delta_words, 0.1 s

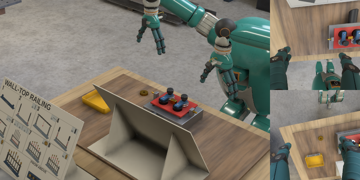R 78 859 1785, 0 100 0, 65 0 -76, 126, tips 0 -75 146, 12 74 147, -12 74 147. L 318 854 1423, 0 100 0, -65 0 76, 126, tips 0 75 145, 12 -74 147, -12 -74 147. Base. Camera 1082, 1 52 85, 100 -1 0

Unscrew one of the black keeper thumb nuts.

R right 0 L right 0 B544500500
